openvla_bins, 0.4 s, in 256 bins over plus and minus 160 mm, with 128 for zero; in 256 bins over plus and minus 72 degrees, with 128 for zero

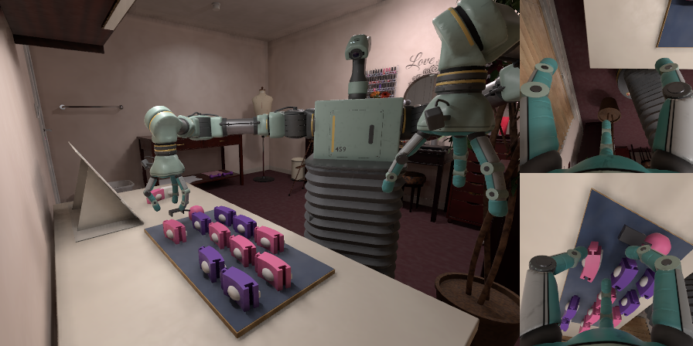R -265 92 763, 2 97 23, 83 -15 54, 64, tips 0 -39 147, 35 20 146, -35 20 147. L 300 26 416, 2 97 22, -94 -6 35, 142, tips 0 82 147, 71 -41 147, -71 -41 147. Base. Camera 356, -2 -97 -22

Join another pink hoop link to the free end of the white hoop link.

140 143 111 127 117 125 113 128 128 128 128 128 128 128 128 128 128 128 128 128 128 128 255 128 128 128 128 128 128 128 128 128 128 128 128
